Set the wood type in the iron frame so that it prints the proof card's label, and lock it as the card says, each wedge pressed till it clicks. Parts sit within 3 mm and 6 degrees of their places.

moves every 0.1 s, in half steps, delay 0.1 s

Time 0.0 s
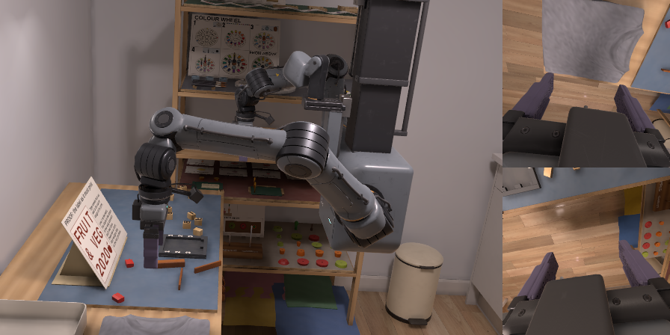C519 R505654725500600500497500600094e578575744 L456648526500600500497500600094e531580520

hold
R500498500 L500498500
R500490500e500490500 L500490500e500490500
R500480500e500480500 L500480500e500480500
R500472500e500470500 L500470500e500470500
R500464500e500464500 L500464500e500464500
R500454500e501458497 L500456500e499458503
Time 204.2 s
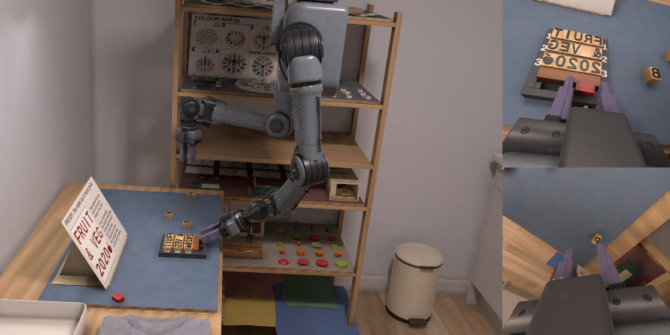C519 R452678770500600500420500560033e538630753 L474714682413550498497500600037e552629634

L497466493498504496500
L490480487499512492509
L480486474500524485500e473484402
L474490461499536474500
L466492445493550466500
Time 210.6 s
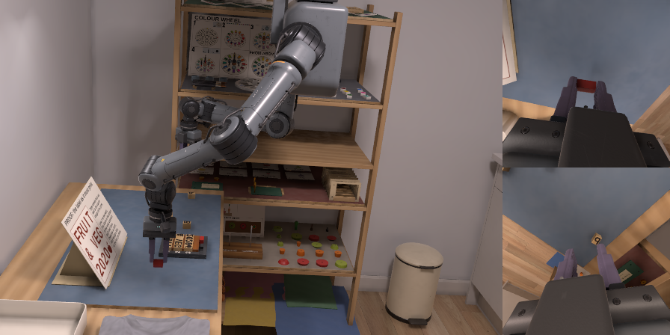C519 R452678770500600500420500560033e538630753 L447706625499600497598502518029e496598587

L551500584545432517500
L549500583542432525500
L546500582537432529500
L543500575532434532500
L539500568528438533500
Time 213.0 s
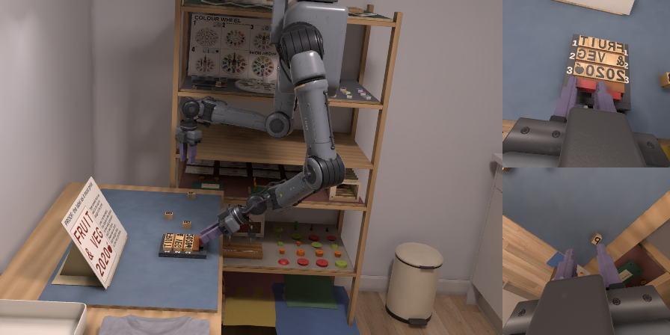C519 R452678770500600500420500560033e538629753 L475709669420560498498501600029e560624617

L503518501503500501500
L501518502
L498514501
L496508500
L496506500
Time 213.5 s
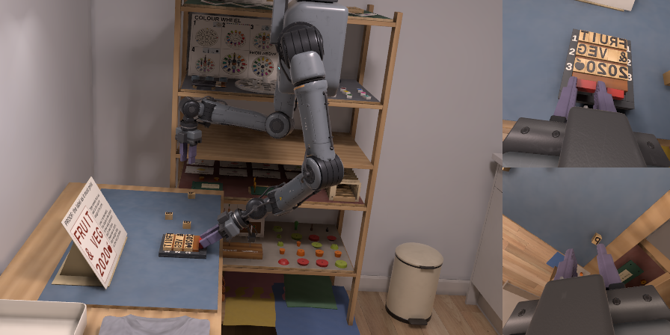C519 R452678770500600500420500560033e538629753 L475712669420560498498500600029e559625619

L497506499
L498506501
L498510501
L500512500500500500510
L497508499500500500508
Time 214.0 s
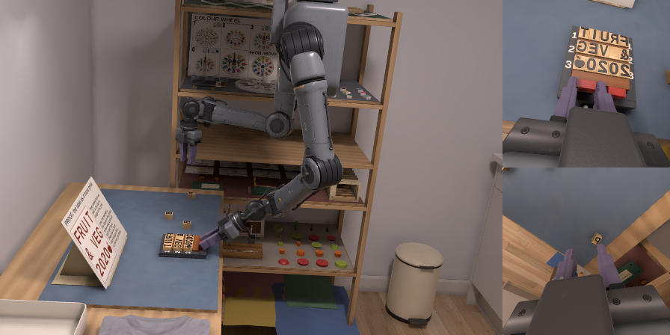C519 R452678770500600500420500560033e538629753 L475714669420560499498499600029e559625620

hold
hold
hold
L502500499
hold
hold
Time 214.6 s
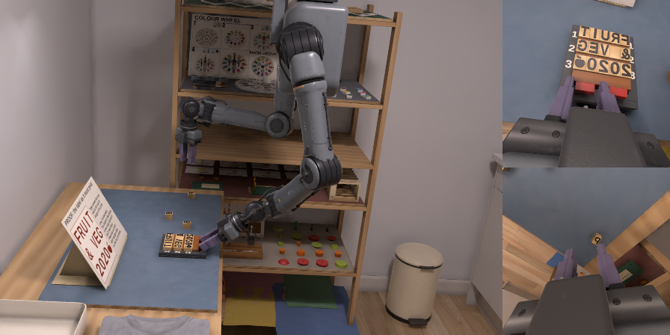C519 R452678770500600500420500560033e538629753 L475715669420560499498499600037e558625620

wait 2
L500480500
L500460500
L500468500499498494500
L497484503499500487463
L491490509500500476500
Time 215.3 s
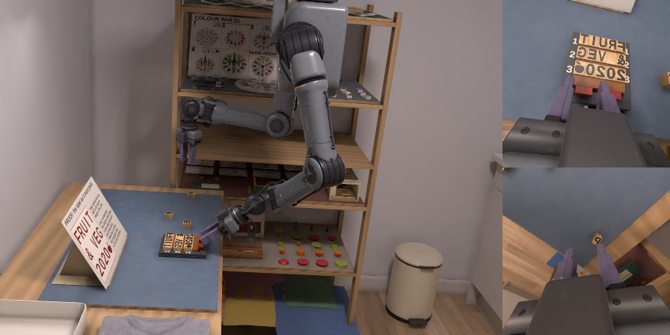C519 R452678770500600500420500560033e538629753 L475709669422563498497500600037e560624617

L488494508501500462500e481500482
L488498512502500451500e472504486
L487502515502500442500
L488504517502500437500
L487504515502500437500
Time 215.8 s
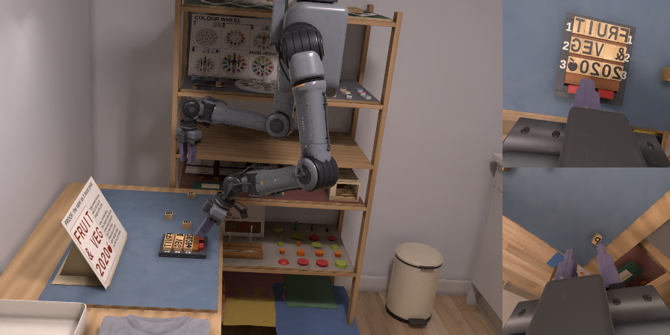C519 R452678770500600500420500560033e538630753 L472709672455589499497500600000e555625614

L491504513500500443500
L496504511500500452500
L497504508502500466500
L498504505502500479500
L501504502500500489500
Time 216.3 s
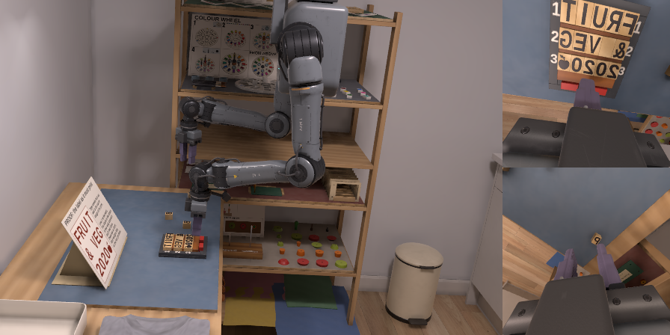C519 R452678770500600500420500560033e538630753 L470709675497600500497500600000e549629633

hold
hold
hold
L509506487
L519514474
L524516470500502500500
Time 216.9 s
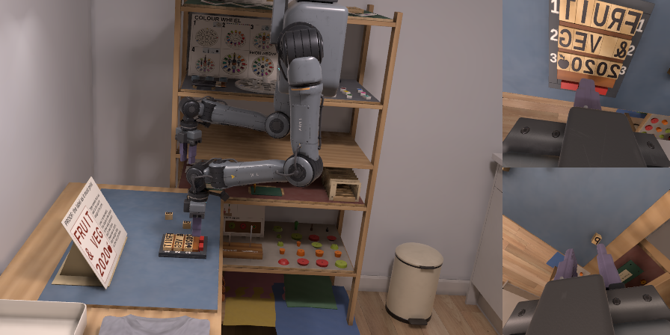C519 R452678770500600500420500560033e538630753 L471710674500600500497500600000e549629635

L521514473
L512514483
L504514494
L498516501
L498518501
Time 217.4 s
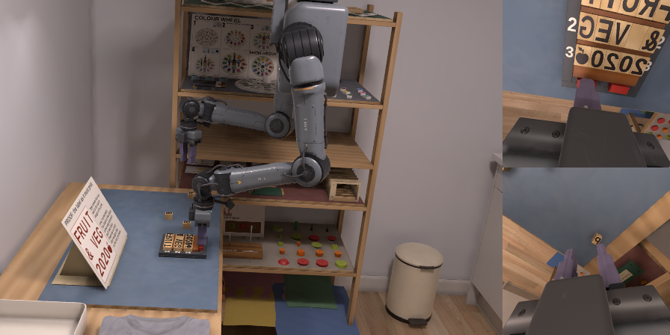C519 R452678770500600500420500560033e538630753 L475714668500600500498500600000e553629634

L500518500
L500522500
hold
hold
L500510500
L500498500
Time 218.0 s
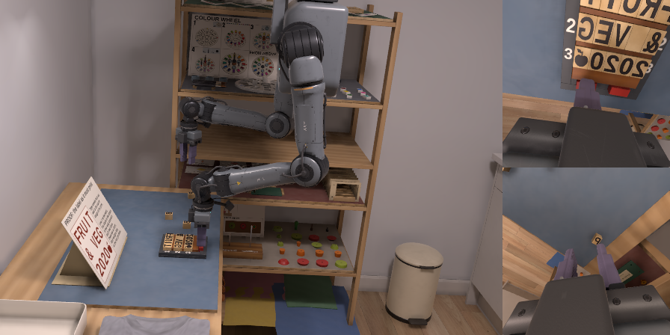C519 R452679770500600500420500560033e538629753 L475715669500600500498500600000e552629634

L501486502
L500478509
L499484531
L498492554
L498500558
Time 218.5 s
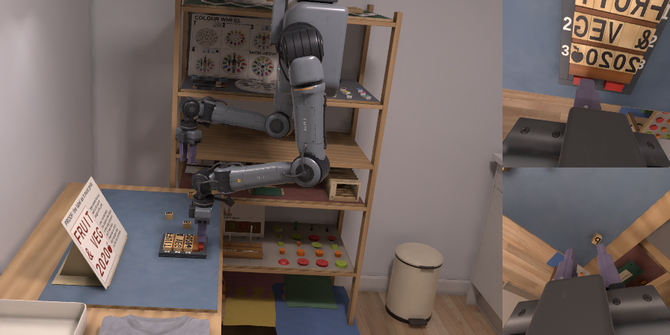C519 R452678770500600500420500560033e538630753 L475713670500600500498500600000e552629634

L499508547
L501512526
L501514508
L500516500
L500518500
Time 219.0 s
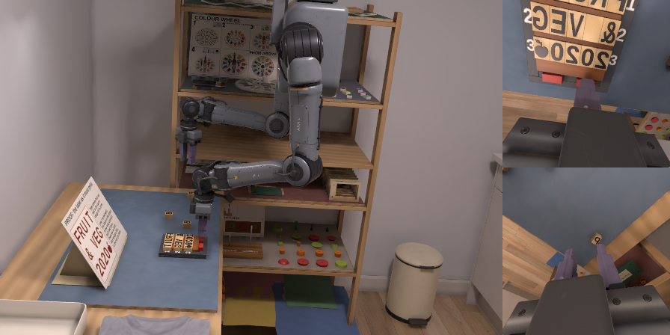C519 R452678770500600500420500560033e538630753 L475714682500600500498500600000e547630636

L500518500
L500524500
hold
L500520500
L500510500
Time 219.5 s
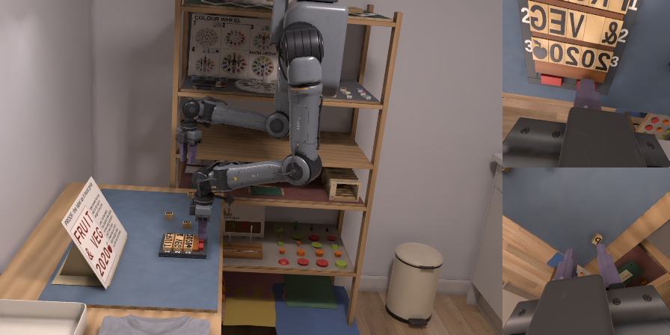C519 R452678770500600500420500560033e538629753 L475715682500600500498500600000e547629637

L500498500
L499486498
L502474495
L516456486
L530436480500500500540
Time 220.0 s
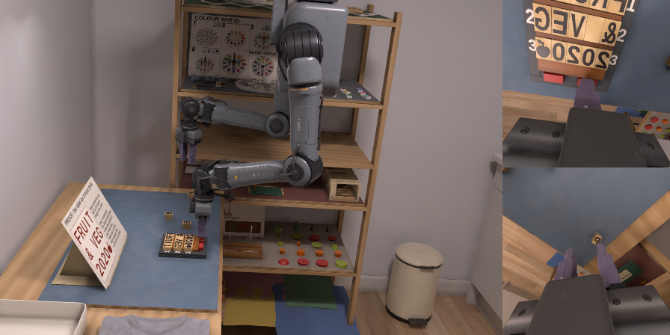C519 R452678770500600500420500560033e538630753 L475712681500600500498500600000e548630636

L541422475500500500540
L542420472500500500540
L528450483500500500540
L509484496500500500540
L500498500499500498540
